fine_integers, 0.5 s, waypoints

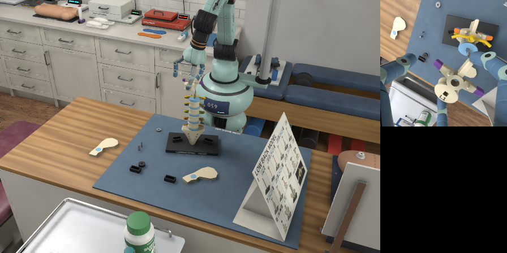R 524 -14 374, 6 -23 -97, 4 97 -23, 91, tips 0 -53 147, 48 24 146, -48 25 146. Base. Camera 1756 451 1054, -77 -28 -57, -36 93 3
52402,-1436,37382,447,30598,-3597,9137,0,-5343,14667,4770,2387,14642,-4839,2459,14645,0,0,0

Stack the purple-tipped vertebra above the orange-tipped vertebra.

50666,643,36642,-4585,30237,-4763,7646,0,-5328,14667,3812,2194,14587,-3894,2268,14598,-1,21,0
